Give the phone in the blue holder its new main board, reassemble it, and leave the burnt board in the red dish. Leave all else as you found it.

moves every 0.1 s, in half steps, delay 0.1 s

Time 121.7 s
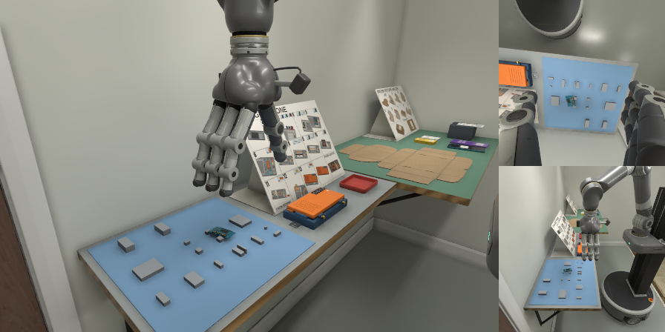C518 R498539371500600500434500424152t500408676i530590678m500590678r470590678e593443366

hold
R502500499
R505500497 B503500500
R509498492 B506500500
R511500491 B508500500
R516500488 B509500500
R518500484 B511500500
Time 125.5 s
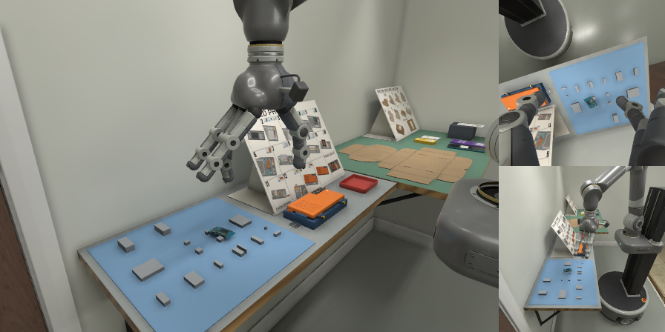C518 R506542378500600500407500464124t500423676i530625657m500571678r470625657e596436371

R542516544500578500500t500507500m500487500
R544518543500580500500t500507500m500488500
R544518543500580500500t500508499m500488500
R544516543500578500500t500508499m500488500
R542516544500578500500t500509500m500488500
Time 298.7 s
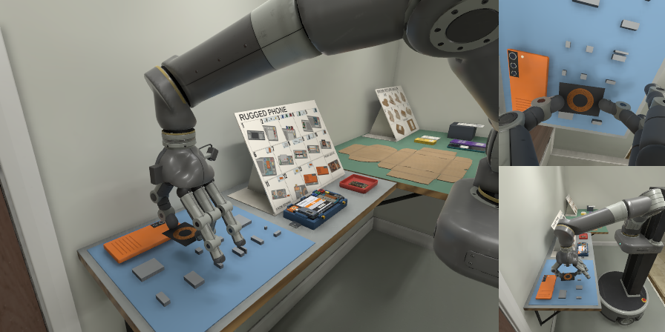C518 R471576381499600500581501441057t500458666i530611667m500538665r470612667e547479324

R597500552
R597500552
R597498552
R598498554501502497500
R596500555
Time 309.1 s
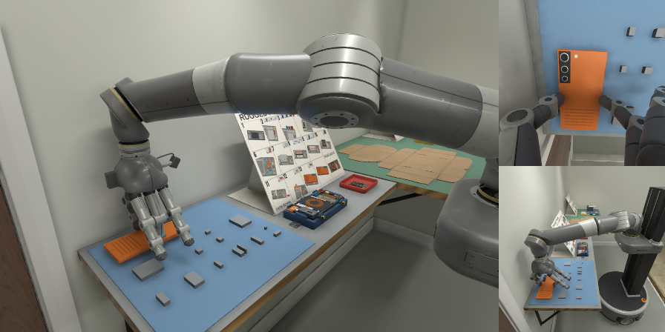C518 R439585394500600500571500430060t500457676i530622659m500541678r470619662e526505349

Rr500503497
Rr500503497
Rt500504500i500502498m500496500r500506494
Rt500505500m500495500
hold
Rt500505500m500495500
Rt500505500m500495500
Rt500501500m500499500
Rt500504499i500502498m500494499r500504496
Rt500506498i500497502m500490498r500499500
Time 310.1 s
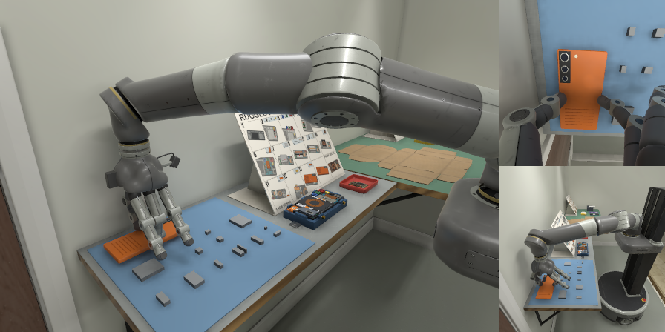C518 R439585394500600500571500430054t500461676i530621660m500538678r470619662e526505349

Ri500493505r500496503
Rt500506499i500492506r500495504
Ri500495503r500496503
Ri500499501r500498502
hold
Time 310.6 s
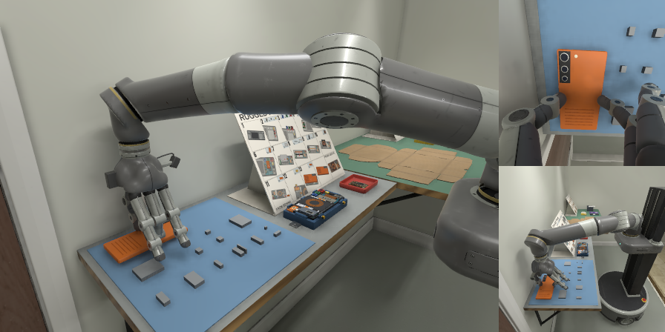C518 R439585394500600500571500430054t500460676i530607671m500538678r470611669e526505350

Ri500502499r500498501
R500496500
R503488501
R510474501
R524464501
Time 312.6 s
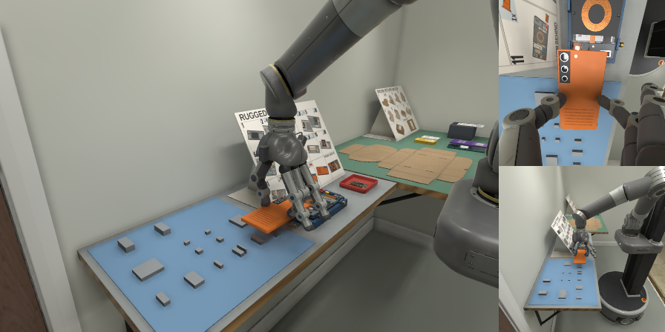C518 R520576408499600500571500430054t500460676i530608670m500538678r470603673e561461331

R584502570
R580502570
R577502565
R564502552
R546504539
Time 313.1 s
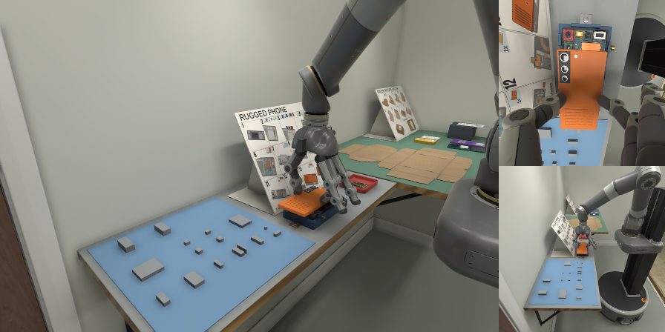C518 R541577425499600499571500430054t500460676i530608670m500538678r470603673e561455344

R527508523
R513510509
R504506502
hold
hold
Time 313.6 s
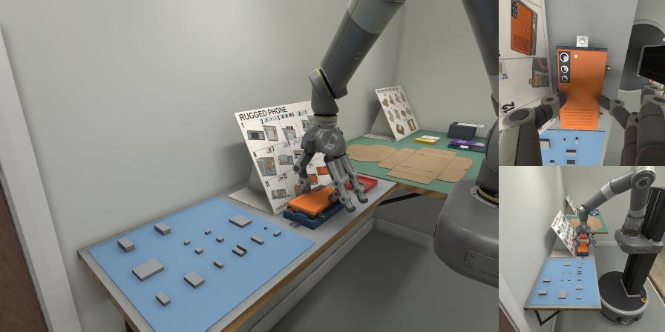C518 R545579429500600500571500430054t500460676i530608670m500538678r470603673e560455348

hold
R501500497504498502500
R502502496505498504500
R502502496505500504500
R502502499505500504500
R500504500502500503500
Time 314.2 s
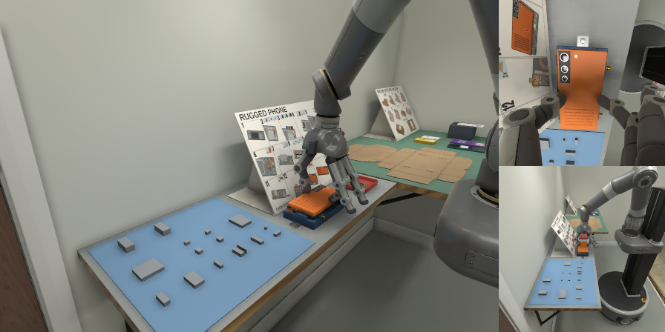C518 R545579428497600503572504430054t500460676i530608670m500538678r470603673e562454345

R500506500
R498506501
R497502502
R497502502496500498500
R498504504493500493500
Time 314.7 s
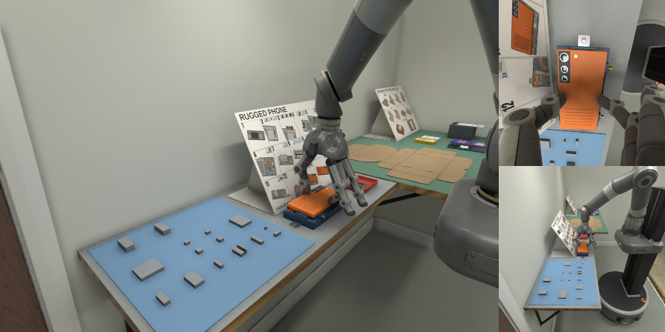C518 R545580428497600503572504430054t500460676i530608670m500538678r470603673e561455347

R499506503
hold
R500506500
R500508500
R500510500
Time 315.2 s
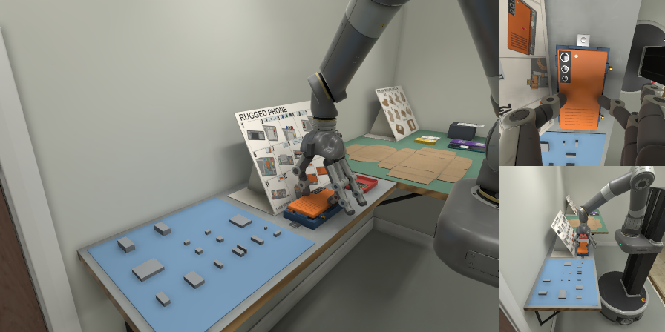C518 R545581429500600500572500430054t500461676i530608670m500539678r470603673e559456348

R500514500
R500516500
R500518500
R500518500
R500520500
hold
R500520500
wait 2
R500514500
R500508500
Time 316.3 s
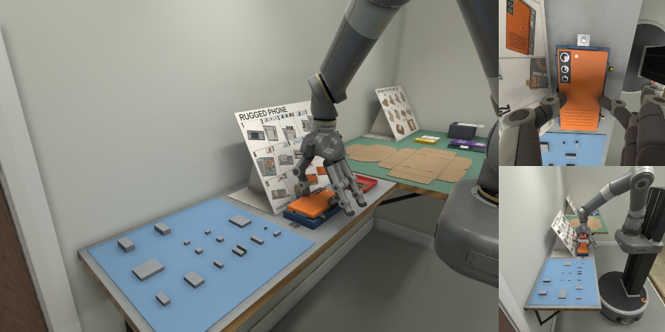C518 R545581429500600500572500430055t500461676i530608670m500539677r470603673e558456348

R500502500
R500498500500500500500m500490499r500506496
R501498502t500504499i500504497m500493499
R501498502t500499500i500507495m500499500r500512492
Rt500496500i500514489m500502500r500519486
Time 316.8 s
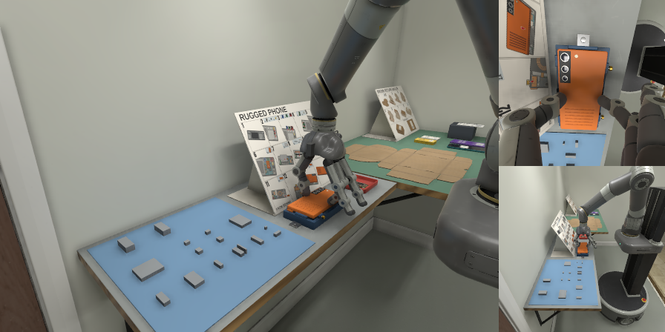C518 R545581429500600500572500430054t500461676i530608670m500539678r470605672e559456348

Ri500513490m500503500
Rt500496500i500510491r500510492
Rt500498500r500505496
Ri500503497r500504496
Ri500503497
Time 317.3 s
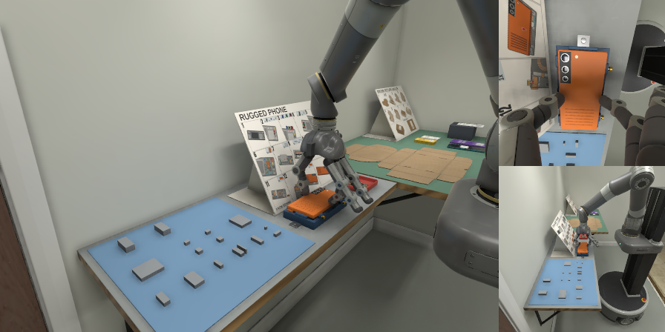C518 R545581429500600500572500430061t500457676i530620661m500541678r470622660e559456348

Ri500503497r500504497
Ri500503497r500503497
Ri500503497r500504496
Ri500503497r500502498
R500498500r500501499
R500492500i500503497
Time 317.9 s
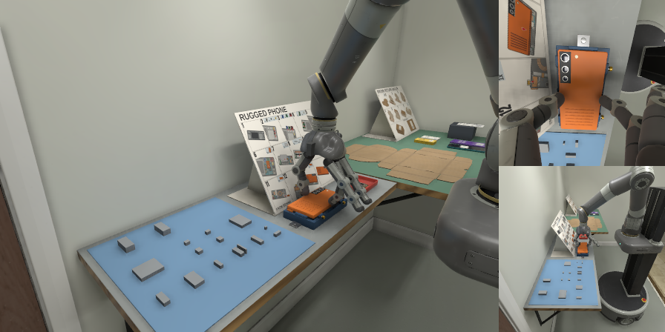C518 R545581429500600500572500430061t500457676i530618663m500541678r470625657e559456348

R501482497t500495500i500503497m500504500
R506466491t500487500m500513500
R512452485t500480500i500505496m500520500
R522440472t500483500
R531434459e549490436
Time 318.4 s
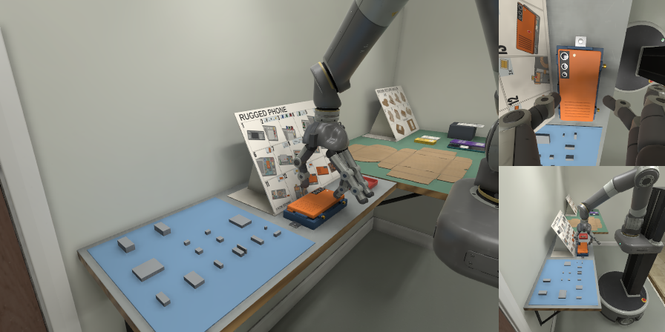C518 R547571426500600500572501430088t500444676i530617664m500556678r470625657e568451341

R535434454i500505496e543502426
R533440455i500504496
R528454466
R523470476t500499500i500504496
R510486486
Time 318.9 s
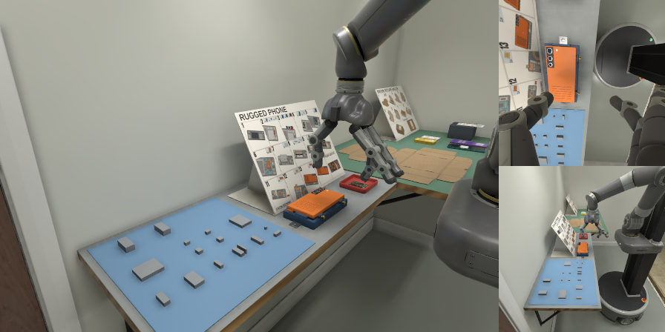C518 R554556416499600501572501430101t500437676i530621660m500561678r470625657e578452326

R502496496
hold
hold
Ri500505496
hold
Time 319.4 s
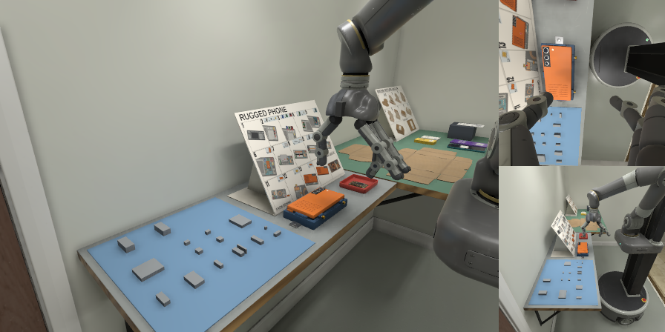C518 R556555414500600500572500430102t500436676i530621660m500561678r470625657e579452324

Ri500503497
hold
hold
hold
hold
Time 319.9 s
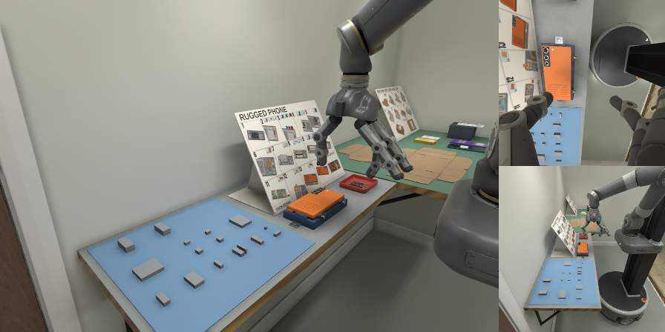C518 R556555414500600500572500430102t500436676i530625657m500561678r470625657e579452324

hold
hold
hold
hold
hold
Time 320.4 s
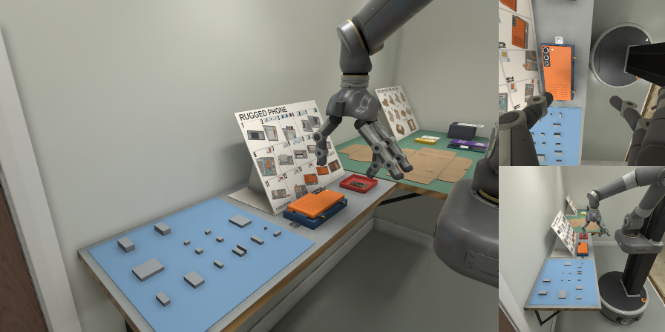C518 R556555414500600500572500430102t500436676i530625657m500561678r470625657e579452324

done
